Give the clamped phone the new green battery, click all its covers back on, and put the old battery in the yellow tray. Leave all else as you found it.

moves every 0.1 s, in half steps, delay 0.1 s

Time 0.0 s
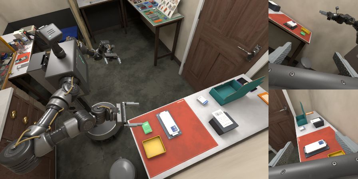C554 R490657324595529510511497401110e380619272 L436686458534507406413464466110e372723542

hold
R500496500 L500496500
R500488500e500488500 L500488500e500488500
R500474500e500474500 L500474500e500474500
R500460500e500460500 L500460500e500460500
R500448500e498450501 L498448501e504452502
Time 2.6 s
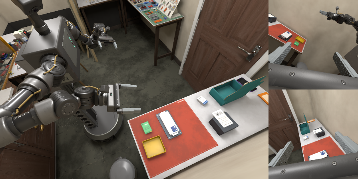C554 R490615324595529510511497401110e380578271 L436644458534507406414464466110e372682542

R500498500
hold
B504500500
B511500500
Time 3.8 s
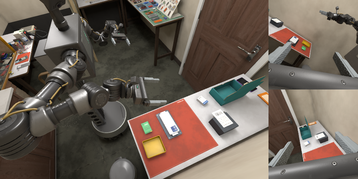C554 R519615332595529511512497401110e407578278 L465644466535507407414464465110e398682549

B571500502
B573500503
B575500503
B574500503
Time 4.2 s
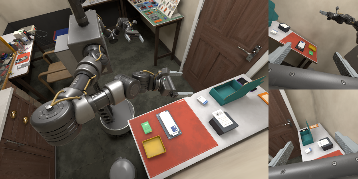C554 R549615340595529511512497401110e436578286 L494644474536507407414464464110e425682556

B575500502
B573500502
B572500502
B568500503
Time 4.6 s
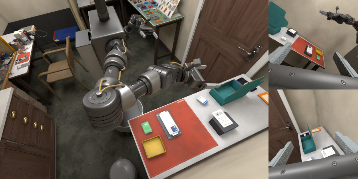C554 R579615349595529512513497401110e466578294 L523644482536507407414464464110e454682564

B564500503
B559500502
B554500501
B547500501
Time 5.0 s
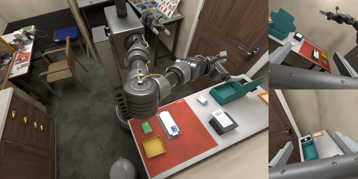C554 R605615356595529512514497401110e493578301 L548644489536507407414463464110e479682571

B540500502
B532500501
B524500501
B516500500
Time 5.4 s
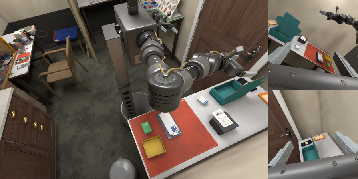C554 R621615361595529513514497401110e510578305 L564644494537507407415463463110e496682576

hold
B502500497
B500500491
B501500483
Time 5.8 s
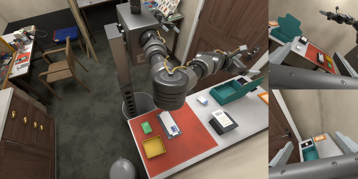C554 R623615361595529512514497401110e515578307 L566644494537507407414464463110e500682577

B502500475
B502500468
R502500499 B503500462
B503500455
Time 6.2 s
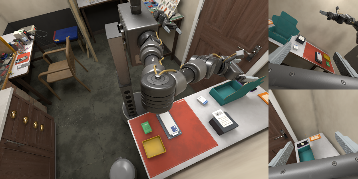C554 R616615351596529505506497400110e506578305 L569644488530507405412463470110e508682576

R495498497 B503500449
L499500498 B503500443
B504500437
B505500432
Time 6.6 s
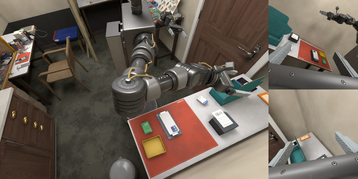C554 R600615332595529491491497400110e485578303 L574644474515507401408464484110e526682571

L501500499 B505500426
B505500424
R497500500 B506500419
B506500417
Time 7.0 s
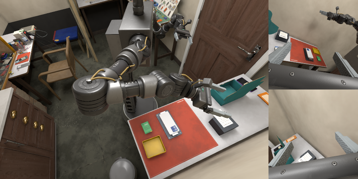C554 R577615312592529473473497404110e455578306 L578644457497507400407463501110e551682559

B506500415
B505500413
B506500412
R498498499 B506500411
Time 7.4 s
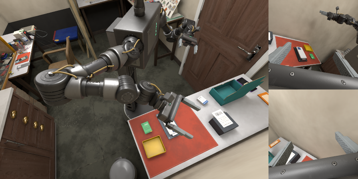C554 R537615291581529449448497415110e422578317 L578644430469507405411463526110e576682539

B506500411
B506500411
B506500413
B506500415
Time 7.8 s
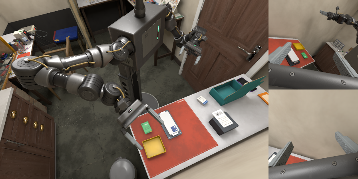C554 R496615283566529431428497431110e392578336 L571644407447507416420464548110e597682512

B506500417
B505500421
B505500425
B505500430
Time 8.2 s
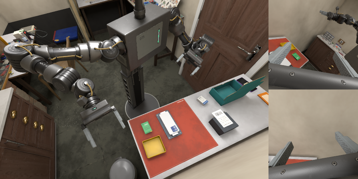C554 R458615284548529417414497449110e368578361 L559644387429507430433464565110e609682484

R502500502 B505500435
B504500440
B504500447
B503500453
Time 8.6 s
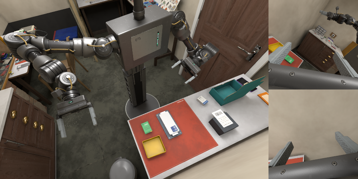C554 R429615291532529410406497466110e354578384 L547644374417507445446464576110e614682459

B503500460
B502500467
R502498499 L503500501 B502500474
R504500498 L503500501 B502500482
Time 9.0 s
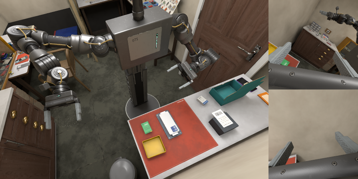C554 R412615298522529407403497476110e348578400 L539644368411507454455464582110e615682443

B501500490
L503500501
R502500499
R501498502
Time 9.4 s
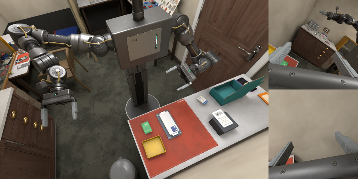C554 R409615300519529406402497479110e346578404 L537644366410507457457464583110e615682438

hold
R500500500
hold
hold
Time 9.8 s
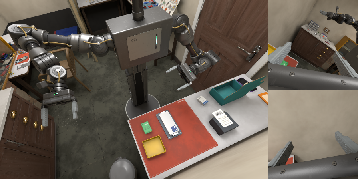C554 R409615300519529406402497479110e346578404 L537644366410507456457464583110e615682438

hold
E504501
E522507
E552517
E588529
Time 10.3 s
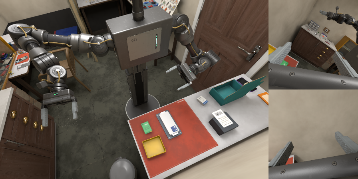C554 R409615300519529406402497479110e346578404 L537644367410507456457464583110e615682439

E619539
E637545
E640546
E626542
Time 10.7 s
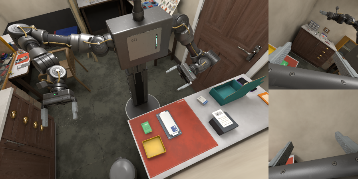C554 R409615300520529406402497479110e346578404 L537644367410507456457464583110e615682439

E597533
E561520
hold
hold
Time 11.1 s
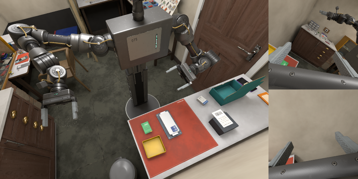C554 R409615300519529406402497479110e346578404 L537644367410507456457464583110e615682439

hold
hold
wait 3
Re494520499
Re488540497
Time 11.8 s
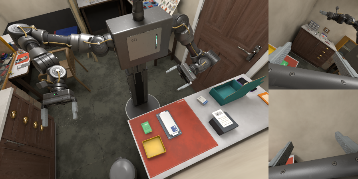C554 R409615300519529406402497479110e346578404 L537644367410507456457464583110e615682439

Re485554493
Re488550492
Re491546491
Re492546488
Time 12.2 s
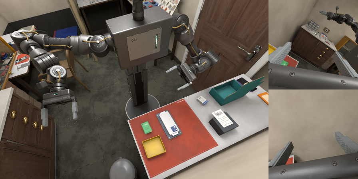C554 R409615300520529406402497479110e344586403 L537644367410507456457464583110e615682439

Re493542490
Re495540487
R502502501503500499475 L500502500501500498485
R512520497510500493500e502516472 L498518490510496492500
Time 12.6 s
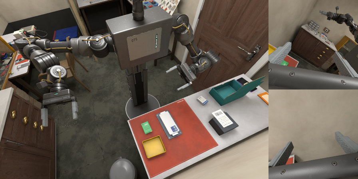C554 R409615300520529406402497479110e343594401 L538644367410507456457464583110e615682439

R527544493521500488500e506510452 L499540478523490484500
R552570491532498482500e514518416 L498566462537482475500e524468452
R574586492540496479500 L499586449547474469500e544442436
R589592498543494482500 L500598445551468464500e552420418
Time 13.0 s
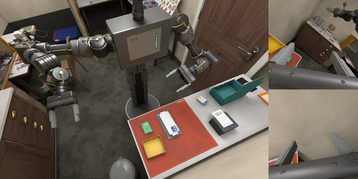C554 R414622299522538410403506478085e344597393 L537651363414520453449458575095e617679434

R593590507541492486500 L502600446552466462500e547406401
R596584517539492491500 L505598450550462461500e527400383
R597582524537490495500 L504596451549460460500e505396368
R597580528536490499500 L504594451544456461500e480392359
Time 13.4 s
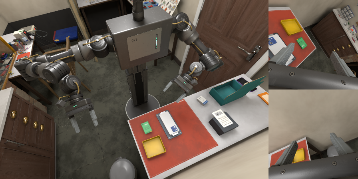C554 R431639300531558424405522478085e351606369 L537669353434555450425452546095e625663416

R593580531532488501500e575530396 L504594451542456460500e458388354
R592580535529488504500e574512408 L505592454540454461500e431392357
R588580539527486508500e577498416 L507592455538452460500e407392361
R584580542525486509500e582492421 L508588458533450460500e385398376
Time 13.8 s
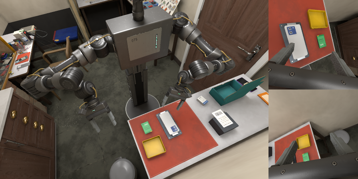C554 R449654305536572441407527476085e365612348 L537687343465582454407466509095e618643390

R581584543523484512500e587490423 L510584458530450459500e369410391
R579586544519484515500e595488426 L508568467523456464500e375434417
R573590542519484517500e604486430 L507552475515466472500e398456445
R569592542515482520500e614486433 L506530487507480484500e435480473
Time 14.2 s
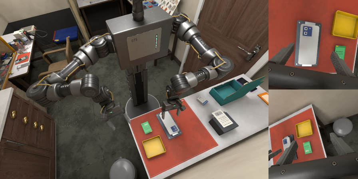C554 R465670313535583456407524471085e382611333 L539703335501594466404492474095e596627369

R567594541510482522500e625486438 L504512495503492493500e470494489
R562596537506480527500e639496444 Le495496498
R559596531501482527500e644512453
R545582522498484523500e628512470
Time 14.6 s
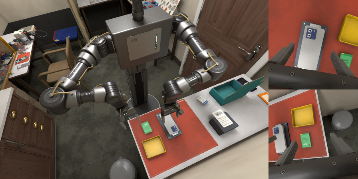C554 R478688320527590466409513462085e405609321 L540706333511595470406500466095e588624366

R532564517498486519500 L497500501
R516534507497492512500
hold
hold
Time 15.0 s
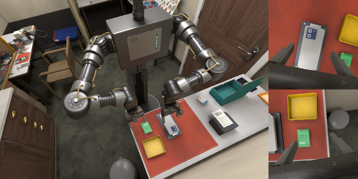C554 R484700323518593467411501454085e425612316 L540707333511595470406500466095e588624366

hold
hold
L502520501e498500499
L501540503e490502498
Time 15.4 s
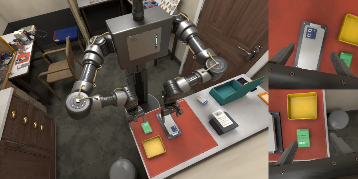C554 R485701324518593467411500454085e426612316 L539707333511595470406500466095e588624366

L501562503500498500500e486504496
L501570503e483518499
L501566503
L500556504
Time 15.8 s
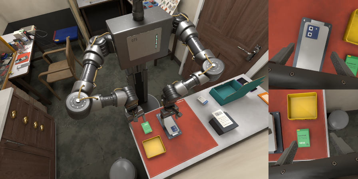C554 R485701324518593467411500454085e426612316 L540718334511595470406500465095e586625365

L501540503
L501528503
R500500500 L500514500
hold
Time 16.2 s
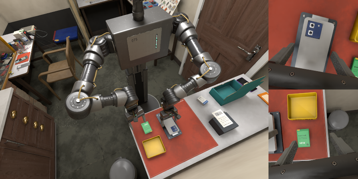C554 R485701324518593467411500454085e426612316 L540726334511595470406500465095e585631366

L500500500
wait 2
L500498500500500500469
hold
L500500500
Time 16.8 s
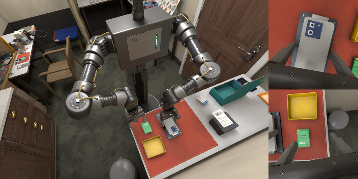C554 R485701324518593467411500454085e426612316 L540726334511595470406500465095e585631366

hold
hold
hold
L500496500
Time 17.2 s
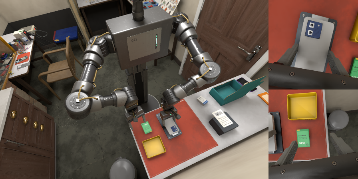C554 R485701324518593467411500454085e426612316 L540726334511595470406500465075e585631366

L500488500
L500476500
L500464500
L499464502
hold
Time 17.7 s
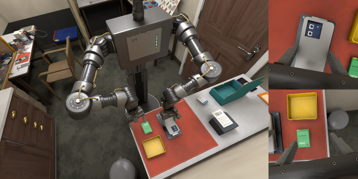C554 R485701323518593467411500454085e426612316 L540722334511595470406500465075e585629366

hold
hold
hold
L512480508
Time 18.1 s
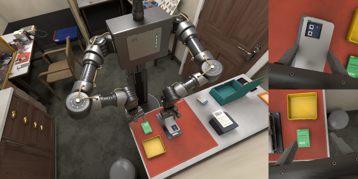C554 R485701324518593467411500454085e426612316 L540720334511595470406500465075e585628366

L527462514e525454498
L559460529e551444508
R504500500500500500467 L587476541e578452522
R524504500 L606486552
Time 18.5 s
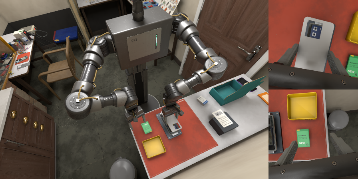C554 R485701324518593467411500454085e426612316 L544715336511595470406500465075e590621366

R548508500500502500500 L614490554
R578514498502504501500 L615492556
R597518498502506501500 L616492554
R607520496500506500500 L610490554
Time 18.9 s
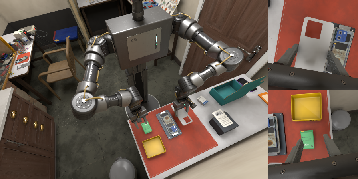C554 R492703323517593467411500455052e434613316 L565713346511595470406500465075e610617375

R609520496500506500500e611512513 L604490551
R609520496500508500500 L588490544
R609518496500508500500 L566492534
R610520499500506500500 L537496519
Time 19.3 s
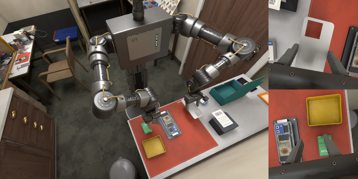C554 R513707322515593467409500459052e455616318 L585711356511595470406500465075e629615391

R609520496500506500500
R605520497500506500500
R601518495501506498500
R585514497501504498500
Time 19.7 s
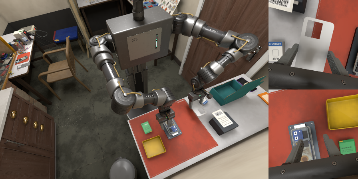C554 R534711322513593467407500463052e474620325 L589711358511595470406500465075e633615396

R564512498
R536506499498502499500
hold
hold
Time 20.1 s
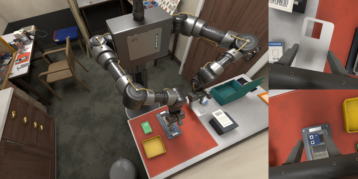C554 R547713322513593467406500465052e485623331 L590711358511595470406500465075e633615396

hold
hold
R500518500
R500536500
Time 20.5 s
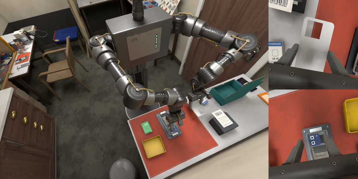C554 R547713321513593466406500465052e485623331 L589711358511595470406500465075e633615396

R498550499
R498546499
R498538499
R500526500
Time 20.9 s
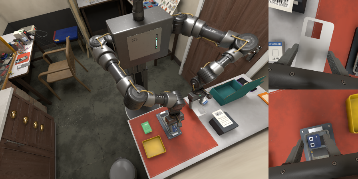C554 R547721321513593466406500465052e485628332 L589711358511595470406500465075e633615396

R498514499
hold
hold
R500500500
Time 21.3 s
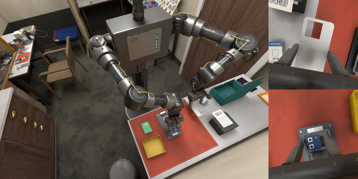C554 R547725321513593466406500465052e485631333 L589711358511595470406500465075e633615396

hold
R500500500500500500472
hold
hold
hold
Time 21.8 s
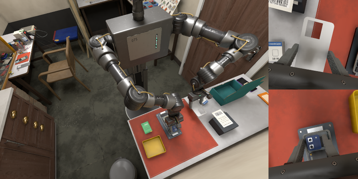C554 R547725321513593466406500465038e485631333 L589711358511595470406500465075e633615396

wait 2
R497494501
R497486501
R499476502
R500470500
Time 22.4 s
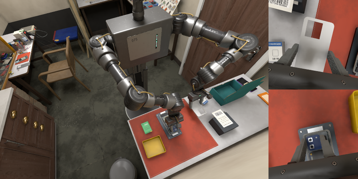C554 R547724321513593466406500465035e485630333 L589711358511595470406500465075e633615396

R500474500
R500484500
hold
hold
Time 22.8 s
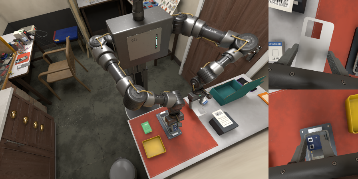C554 R547719321513593466406500465035e485627332 L589711358511595470406500465075e633615396

R483494512e493490492
R462490527 Le497494497
R433492547
R416496559
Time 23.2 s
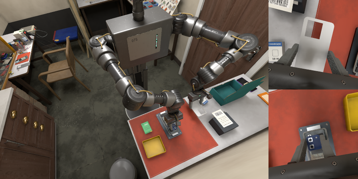C554 R544718323513593466406500465035e483626330 L590711358511595470406500465075e633615395

R406500567e467488481
R403500568e477476483
R401500569e492466490
R403502570e500476496
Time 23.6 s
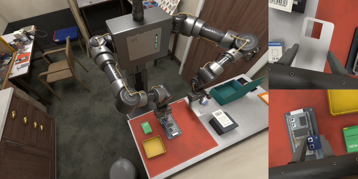C554 R528718335514593466406501465035e476624326 L589711358511595470406500465075e633614395

R408506564e513476501
R418514555e516494507
R443530540e513518510
R467550525
